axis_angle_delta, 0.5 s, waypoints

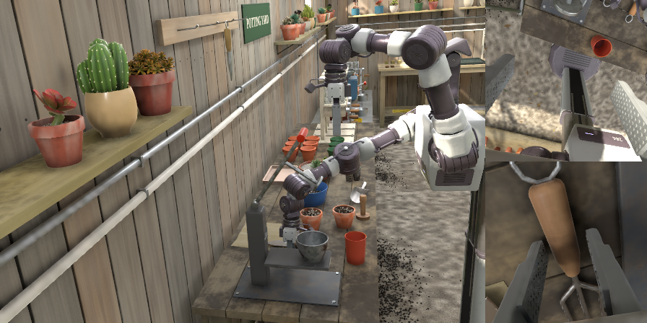R 609 55 863, 5 13 -99, 9 99 14, 40. L 431 212 1433, 0 0 -100, 0 -100 0, 104. Camera 456 1628 1807, 18 -93 -32, -98 -17 -8

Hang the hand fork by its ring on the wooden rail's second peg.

right position: 0.1 0.1 -0.6; rotation: 0.01 -0.81 -0.58 0.9
left position: 0.0 -0.1 0.0; rotation: 0.81 -0.59 0.02 0.1
